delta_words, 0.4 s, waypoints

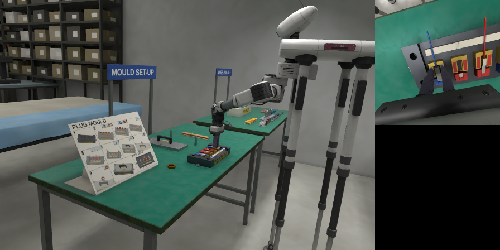R 198 466 1559, 0 100 0, -48 0 -88, 19. Base. Camera 523, 1 22 98, 100 -6 0

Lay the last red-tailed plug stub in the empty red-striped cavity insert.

R left 14 up 28 away 43 cw 11 open 7 B500500500
